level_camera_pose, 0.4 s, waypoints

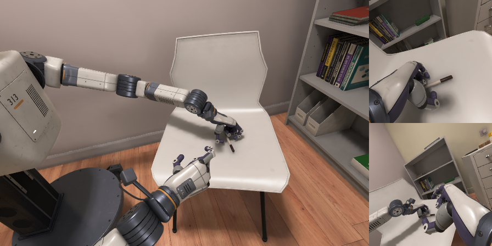R -20 395 364, 10 27 96, 95 -32 -1, 40, tips 15 9 117, 15 85 118, 7 43 74, -10 40 66, -21 39 59. L 116 574 575, 8 96 -25, -98 2 -22, 26, tips 18 -17 107, 17 -72 108, 7 -43 74, -10 -41 64, -21 -39 59. Camera 1029, -7 62 78, 99 12 0
R495599341510527596595468499040t500500500i500500500m500500500r500500500l500500500 L529644394508596475402502478026t500500500i500500500m500500500r500500500l500500500

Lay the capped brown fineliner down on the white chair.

R495599341509526596595467500041m500500499 L529644394508596475402503478023t500498500m500500499r500501502
